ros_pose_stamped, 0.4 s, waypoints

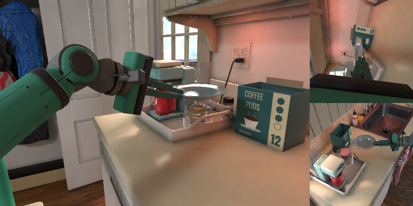R 210 658 186, -25 91 -32, 8 -31 -95, 4. Camera 700 381 318, -88 39 -27, 41 91 -3
pose: {position: {x: 0.2101, y: 0.6581, z: 0.1859}, orientation: {x: -0.806, y: -0.106, z: 0.078, w: 0.577}}
gripper: {position: 0.0036}

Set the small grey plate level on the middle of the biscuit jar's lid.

pose: {position: {x: 0.1172, y: 0.7348, z: 0.2034}, orientation: {x: -0.800, y: -0.133, z: 0.099, w: 0.577}}
gripper: {position: 0.0000}
